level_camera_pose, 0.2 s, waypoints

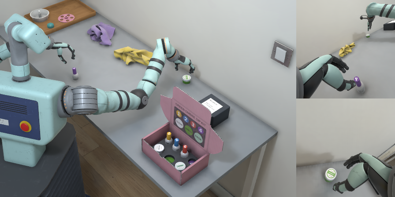R 174 1213 1577, 4 96 27, 98 1 -18, 55, tips 13 6 105, 18 73 106, 4 73 105. L -402 1191 1636, 34 91 -24, -75 10 -66, 33, tips 13 -17 104, 18 -62 105, 4 -63 105. Base. Camera 2070, 0 67 75, 100 0 0
R544803644504596527598501482055t500500500i500500500m500500500 L400798659534591476425510434033t500500500i500500500m500500500 B500500500

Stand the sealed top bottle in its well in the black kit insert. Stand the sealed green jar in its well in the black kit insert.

R547805645505596527598500481055t500499500 L399798659534591476425510434033
